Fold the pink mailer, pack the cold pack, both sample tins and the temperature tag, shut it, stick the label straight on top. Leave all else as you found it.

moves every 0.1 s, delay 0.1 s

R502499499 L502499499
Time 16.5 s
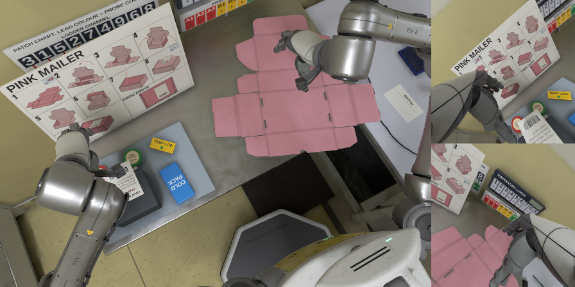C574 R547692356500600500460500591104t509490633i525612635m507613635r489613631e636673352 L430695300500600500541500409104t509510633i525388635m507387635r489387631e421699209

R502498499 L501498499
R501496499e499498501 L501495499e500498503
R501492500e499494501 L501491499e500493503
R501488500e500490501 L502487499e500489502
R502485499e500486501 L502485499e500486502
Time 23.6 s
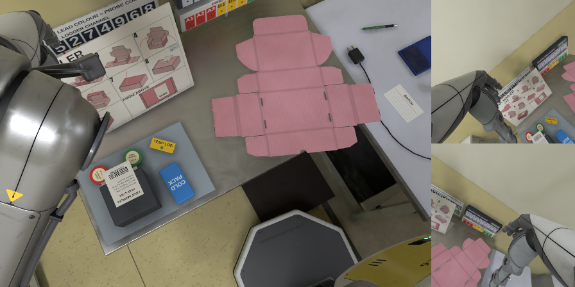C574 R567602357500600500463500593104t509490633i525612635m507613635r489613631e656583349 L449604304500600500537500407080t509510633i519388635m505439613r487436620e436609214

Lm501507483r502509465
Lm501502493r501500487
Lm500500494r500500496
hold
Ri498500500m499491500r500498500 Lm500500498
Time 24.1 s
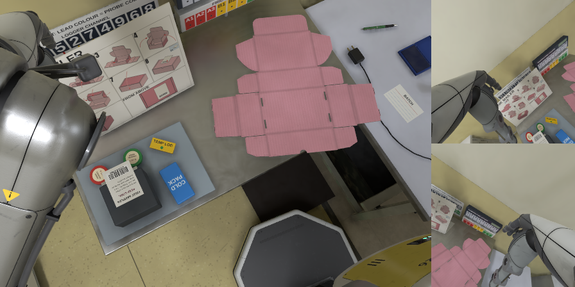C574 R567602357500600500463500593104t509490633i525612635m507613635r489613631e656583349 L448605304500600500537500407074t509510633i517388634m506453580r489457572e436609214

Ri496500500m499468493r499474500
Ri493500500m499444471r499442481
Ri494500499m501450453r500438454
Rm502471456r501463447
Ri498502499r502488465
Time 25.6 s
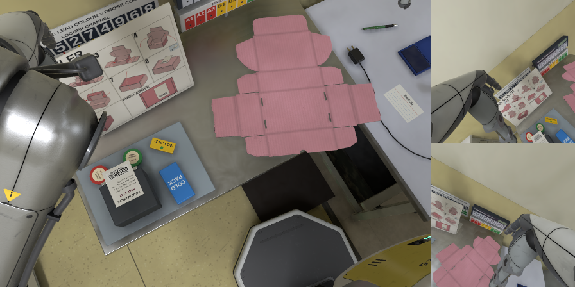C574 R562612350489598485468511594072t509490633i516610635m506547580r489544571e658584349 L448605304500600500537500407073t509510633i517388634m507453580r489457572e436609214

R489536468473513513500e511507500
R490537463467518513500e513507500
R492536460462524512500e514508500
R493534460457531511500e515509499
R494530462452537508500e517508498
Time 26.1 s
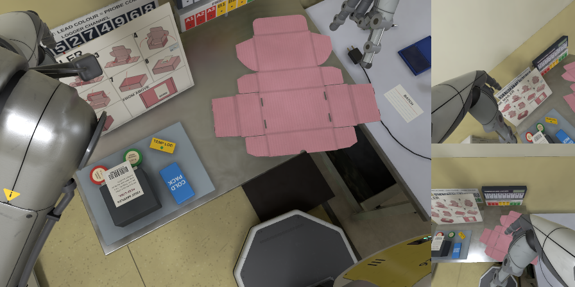C574 R555628332461575447490554584072t509490633i516610635m506547580r489544571e663586349 L448605304500600500537500407073t509510633i517388634m507453580r489457572e436609214

R496526468446544505500e518510497
R497523477443550501500e519511497
R499523489441555496500e520511497
R502526501439560492500e520511496
R507532512438564488500e521511495
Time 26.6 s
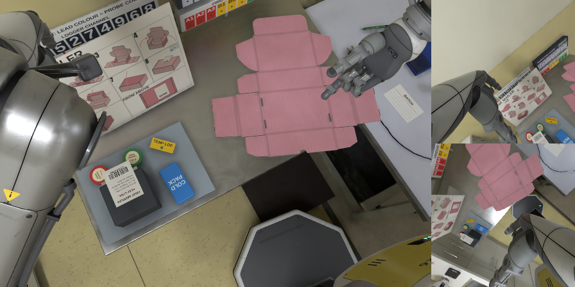C574 R550639320411521460527596491072t509490633i516610635m506547580r489544571e672589347 L448605304500600500537500407073t509510633i517388634m507453580r489457572e436609214

R515539522438565484500e521511494
R524547527439566482500e521511493
R533555528441567481500e521510493
R543560526445567480500e520509492
R552563520449565479500
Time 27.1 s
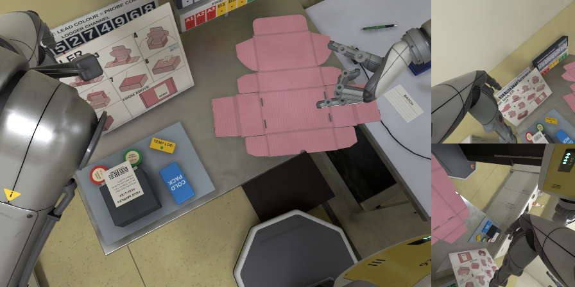C574 R561664336422551537473527408072t509490633i516610635m506547580r489544571e682593344 L448605304500600500537500407073t509510633i517388634m507453580r489457572e436609214

R558563512454562479500
R561558504459558480500
R562553497465554480500e512502493
R560546491471548481500e509500494
R554537487476541483500e506498495
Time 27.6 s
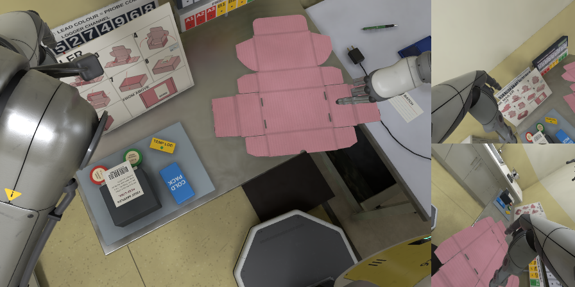C574 R593696339491596526404498472072t509490633i516610635m506547581r489544571e692597339 L448605304500600500537500407073t509510633i517388634m507453580r489457572e436609214

R546529486481534485500
R536521487487526487500
R526514490491519491500
R514507493495510495500
R506503497498504497500
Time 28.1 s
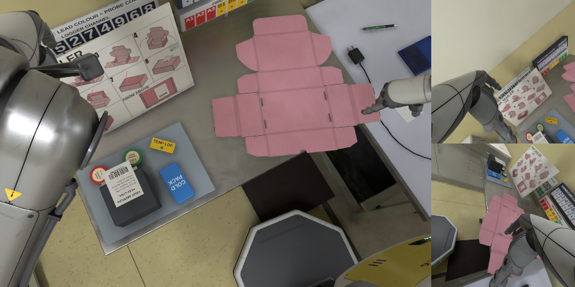C574 R613708332517598497403517519072t509490633i516610635m506547580r489544571e696598336 L448605304500600500537500407073t509510633i517388634m507453580r489457572e436609214

hold
hold
hold
hold
hold
R502499498
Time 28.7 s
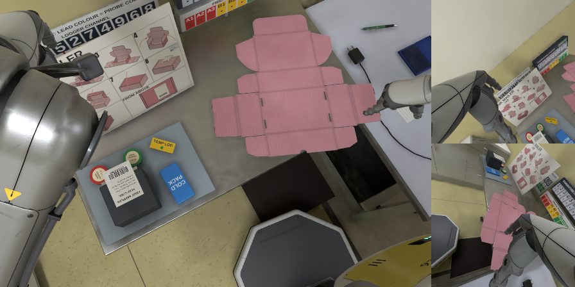C574 R613708332519598496404519520072t509490633i516610635m506547580r489544571e696598336 L448605304500600500537500407073t509510633i517388634m507453580r489457572e436609214

hold
R502499498
hold
R501499499
hold
R501502499t501505501i500498501 L505508502500502500500t501495501i500508501
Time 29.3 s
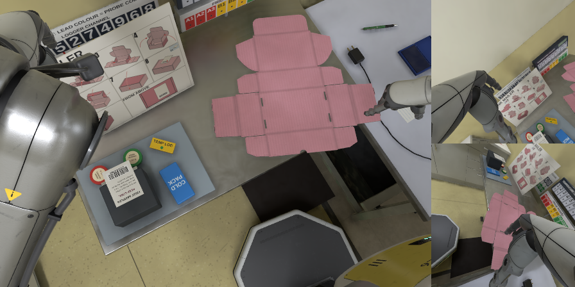C574 R614708332519598496404519520072t509490633i516610635m506547580r489544571e696598336 L448605304500600500537500407073t509510633i517388634m507453580r489457572e436609214

R501508499t501508501i500494501 L513525510499507500500t501492501i499511501
R501512499t502511500i500491500 L520540516498512501500t502489501i500512501
R501514500t502510500i500490500 L523546519498514501500t502490500i500510500
R501514500t502510499i500491498 L523547520498513500500t502491499i500510496
R500514499t502509496i500491495 L523547519498513500500t502491496
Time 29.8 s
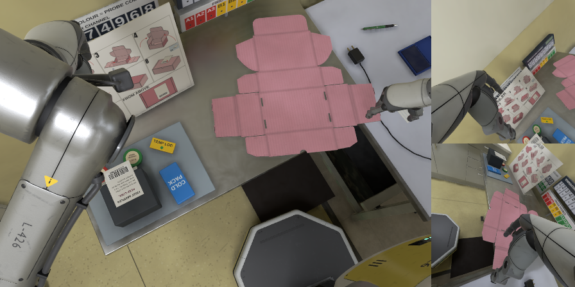C574 R614712332519598496404520520055t511502634i516600636m506547580r489544571e696602337 L455619310499600497524498403054t511498634i516402636m507453580r489457572e435616217

R501514498t501505498i500496498 L523546518499513500500t502493495i500504496
R501513499t501505495i500496496 L523546518499514501500i500502497
R501513499t500506500i500494500m500500499e496513504 L523547518498514501500t500498500i500503499
R501514499t500501499i500499499m500501500e496511505 L523546518498513500500t500493500i500508499m500500498r500500498
R501514499501500501500t500502500i500499500m501500500e497512504 L523546519499513500500t500499499i500500499m500500501r500500499
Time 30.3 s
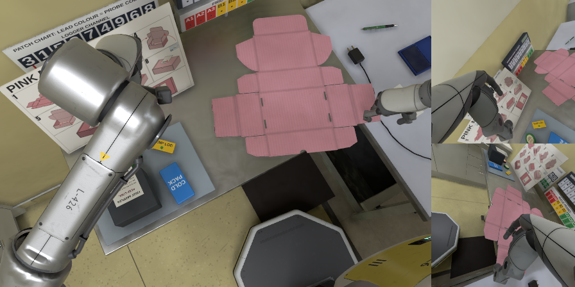C574 R614720332519598496404520520038t513513629i516588631m506547580r489544571e695609339 L466643320497600494500494400040t513488630i516411630m507453580r489457572e436631226

R501514499t500507498i500493499m500500498r500500498e497514503 L523546519499513500500t500501498i500498500m500500501r500500501
R500514499t500499499i500501500m500499500r500499500e499514503 L523546518499513500500i500496500m500500501r500500501
R500514499t500502500i501497500m500500499r500500499 L523546518498513501500
R501513499t500506500i501494499m500500497r500500497 L523546518498513501500
R501513499t500511499i501489498m500500496 L523546519499513501500
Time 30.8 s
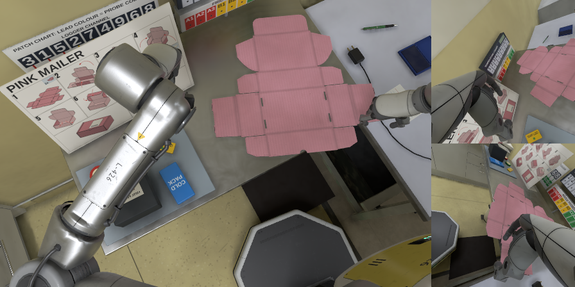C574 R614727332519598496404519520035t513516629i516586631m507547579r489543571e694616341 L478668331495599491477490403039t513487628i516412630m507453580r489457571e440647236

R501511499t499495499i499506499m500500502r500500502 L522547519499513500500
Rt498493500i499507500m500500503r500500503 L522546518499513500500
Rt498491500i499509500m500500503r500500503 L522546518499514501500
L522546519499514501500
Rt500498499 L522546519499513500500
